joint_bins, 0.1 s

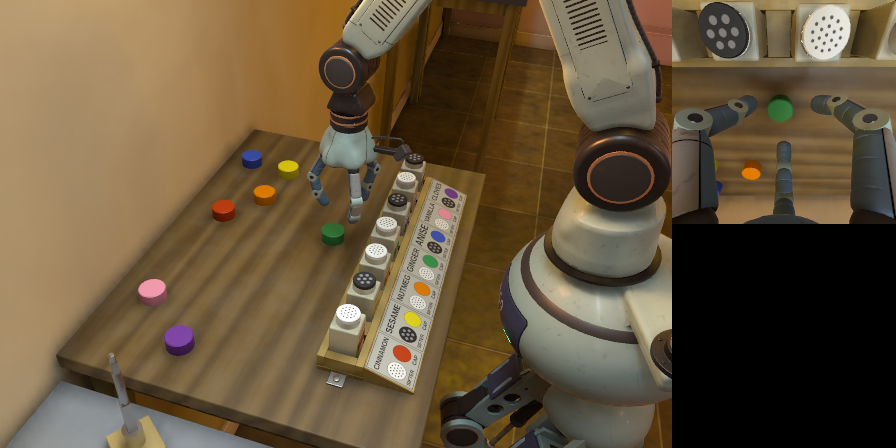R joints 19 16 125 4 34 -67, 349 -123 942, -3 1 -100, 71 71 -1, 63, tips 0 -39 147, 34 20 146, -35 20 147. Torso joints 289. Base. Camera 351 750 1570, 1 -79 -61, -100 -5 4

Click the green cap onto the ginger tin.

129 134 126 131 122 124 112 128 128 128 128 128 128 128 128 128 128 128 128 128
